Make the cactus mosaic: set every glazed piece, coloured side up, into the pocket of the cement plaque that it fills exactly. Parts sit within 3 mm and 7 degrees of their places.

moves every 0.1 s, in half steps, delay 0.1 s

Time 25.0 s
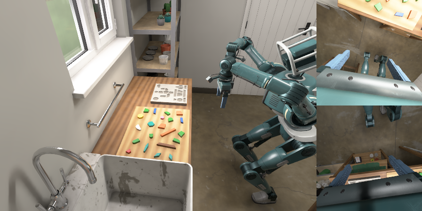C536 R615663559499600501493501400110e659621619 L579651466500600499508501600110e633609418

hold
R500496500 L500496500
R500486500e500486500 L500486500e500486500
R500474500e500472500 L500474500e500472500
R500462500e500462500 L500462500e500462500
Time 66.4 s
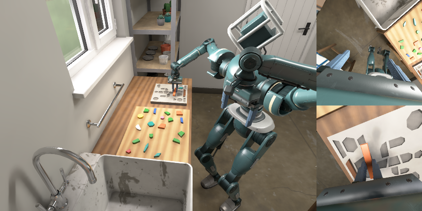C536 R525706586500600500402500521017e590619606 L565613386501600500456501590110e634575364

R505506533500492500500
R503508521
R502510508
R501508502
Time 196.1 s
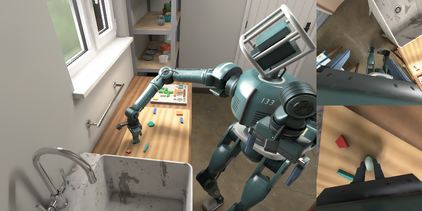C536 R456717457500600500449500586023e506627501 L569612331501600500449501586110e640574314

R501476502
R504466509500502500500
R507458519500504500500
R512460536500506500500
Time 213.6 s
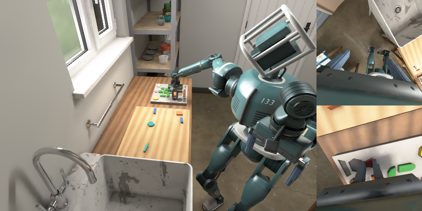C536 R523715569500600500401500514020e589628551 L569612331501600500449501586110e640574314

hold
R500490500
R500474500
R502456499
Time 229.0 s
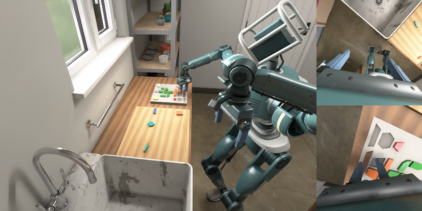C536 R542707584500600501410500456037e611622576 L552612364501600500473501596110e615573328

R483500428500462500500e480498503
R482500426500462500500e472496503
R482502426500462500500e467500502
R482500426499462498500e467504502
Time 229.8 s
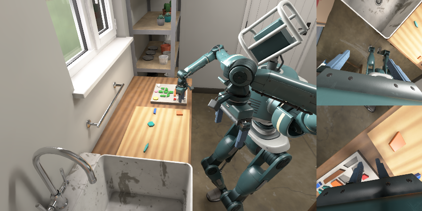C536 R534707550500600500454500411037e598622577 L551612364501600500473501596110e615573329

R483500430500462500500
R485500436499466498500
R488502447499472498500
R490506460500480500500
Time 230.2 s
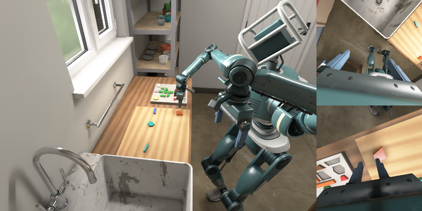C536 R531707535500600500480500402037e586621576 L551612364501600500473501596110e615573329

R494510472498486501500
R497512482498490501500
R498510491
R499506498
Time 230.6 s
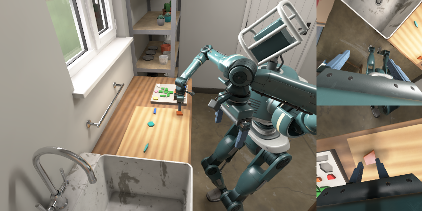C536 R529708528500600500492500400037e579621575 L551612364501600500473501596110e615573329

hold
hold
R500500500
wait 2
R500504500500498500516
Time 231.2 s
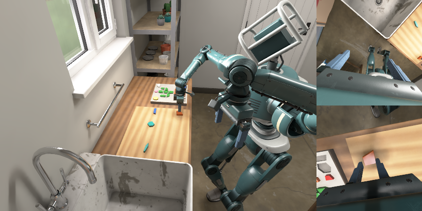C536 R529709527500600500492500400037e578621574 L551612364501600500473501596110e615573329

R498506501
R498508501500498500500
R499508498
R499514498500498500500
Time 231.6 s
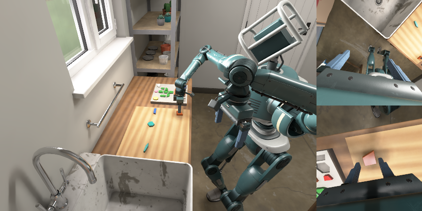C536 R529711528500600500494500400053e578621574 L551612364501600500473501596110e615573329

R498520501
R498522501500498500500
R498520501
R500514500
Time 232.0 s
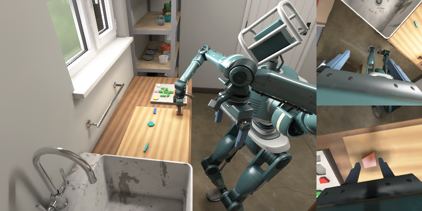C536 R528715528500600500495500400053e575622573 L551612364501600500473501596110e615573328

R500508500
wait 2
R500500500
hold
R500500500500500500460
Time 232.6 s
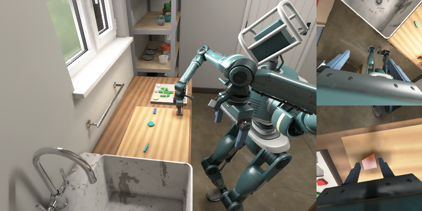C536 R528716528500600500495500400053e574622573 L552612364501600500473501596110e615573329

R500500500500500500460
R500500500500500500460
R500500500500500500460
R500498500
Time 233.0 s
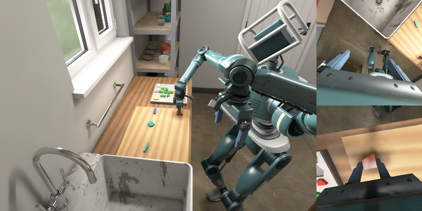C536 R528716528500600500495500400040e574622573 L552612364501600500473501596110e615573329

R500488500
R500476500
R500464503500504500500
R502458509500508500500
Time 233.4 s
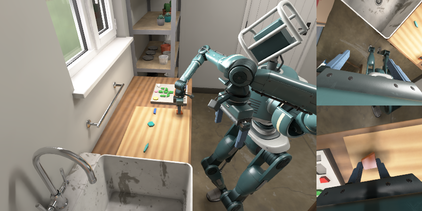C536 R528713528500600500495500400040e576622574 L551612364501600500473501596110e615573329

R503460518502514499500
R504466525500520500500
R502480536500528500500e539506506
R504494542500534500500
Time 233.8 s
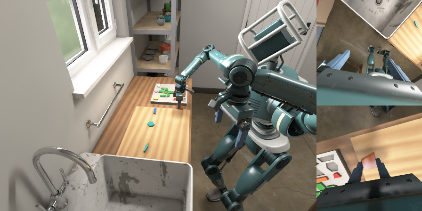C536 R529705532500600500482500402040e583621575 L551612364501600500473501596110e615573329

R505500546500538500500
R504500549500538500500
R504500549502538499500
R506500548502538499500
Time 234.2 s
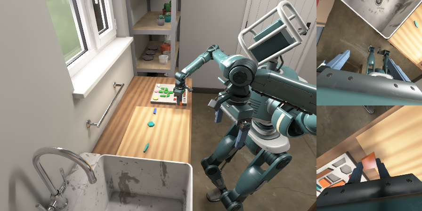C536 R530704541500600500459500409040e590622577 L552612364501600500473501596110e615573329

R504500549500538500500e531504502
R504500549501538502500e528506501
R504500549501540502500e526502501
R506500548500538500500e523500500
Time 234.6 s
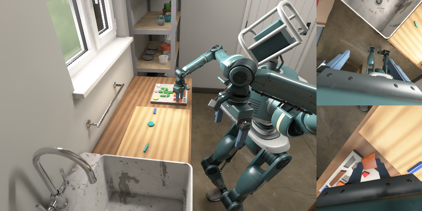C536 R531705553500600500431500427040e596622577 L552612364501600500473501596110e615573329

R505500546500538500500e520502500
R504500549500538500500e517502500
R504500549500538500500e514504499
R504498549502538499500e517504500
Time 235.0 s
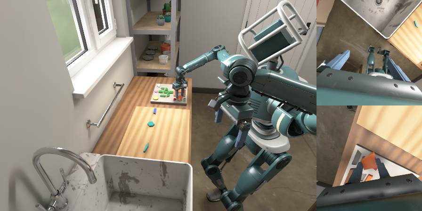C536 R532705564500600500413500450040e601622577 L551612364501600500473501596110e615573329

R505498546503538500500
R506500548500540500500
R506500548500540500500
R504500549500538500500
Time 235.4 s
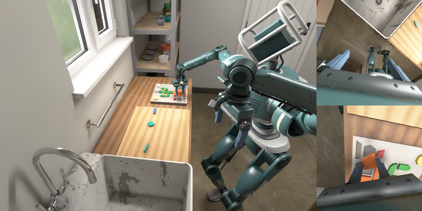C536 R533705574500600500402500478040e603623577 L552612364501600500473501596110e615573329

R504500545501534502500
R504500542501532502500
R502500533500528500500e504506499
R502502526500522500500
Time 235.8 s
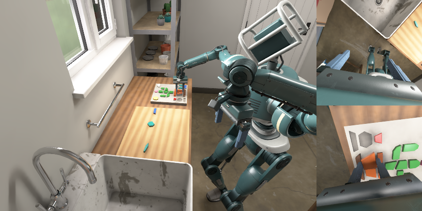C536 R534705583500600500400500501040e604623577 L552612364501600500473501596110e615573329

R503506518502514499500
R501508512502508499500
R499508506500504500500
R500508503
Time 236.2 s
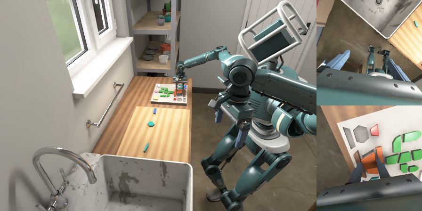C536 R534706587500600500401500514040e604624577 L552612364501600500473501596110e615573329

R501506502
R500506500
hold
hold
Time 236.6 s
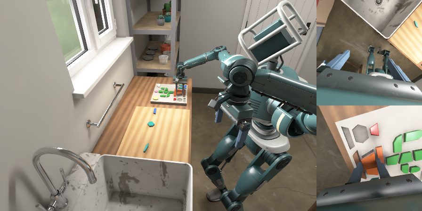C536 R534707588500600500401500514040e603624577 L552612364501600500473501596110e615573329

R500500500500502500500
hold
hold
R502506499
R503512500
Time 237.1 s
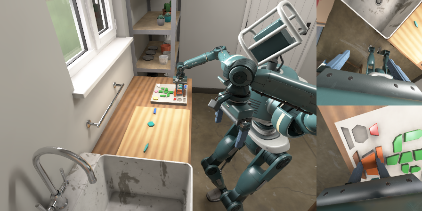C536 R534707588500600500401500515040e603624577 L551612364501600500473501596110e615573329

R503514500
R502514499
R500514500
R500512500
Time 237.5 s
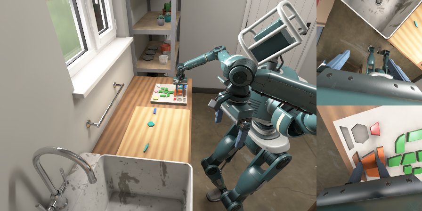C536 R535710588500600500401500515040e602624577 L551612364501600500473501596110e615573329

R500510500
R500508500
hold
hold
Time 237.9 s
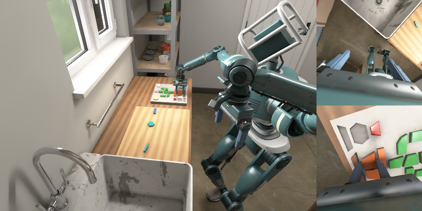C536 R534713588500600500401500515040e601624577 L551612364501600500473501596110e615573329

hold
R500500500
hold
hold
R500500500500500500510
R500500500500500500507
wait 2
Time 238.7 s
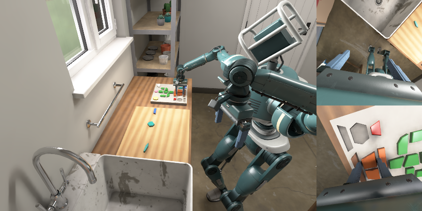C536 R535713588500600500401500515049e601624577 L552612364501600500473501596110e615573329

R500494500
R500482500
R498474497e512506499
R490470490
